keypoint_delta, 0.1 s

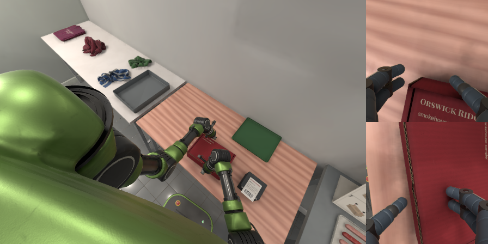R 156 912 278, 7 92 38, 61 -34 72, 61, tips 0 -40 145, 12 37 146, -12 40 146. L 170 919 499, 2 92 40, 83 21 -52, 70, tips 0 44 146, 12 -42 147, -12 -43 147. Base. Camera 1005, 0 84 55, 100 0 0

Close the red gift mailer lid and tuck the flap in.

R501510500501499502496503496t500500500i500500500m500496500 L500500500504501498497499503t500500500i500499500m500500500 B500500500
